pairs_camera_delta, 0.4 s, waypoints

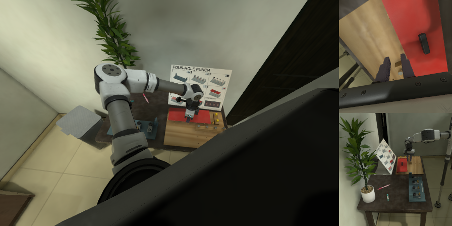R 122 37 726, -1 61 79, 31 -75 58, 25. Camera 703, 0 -60 -80

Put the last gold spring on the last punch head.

position x=+168 y=-8 z=+24 rotation rx=-0.1 ry=-6.4 rz=-8.9
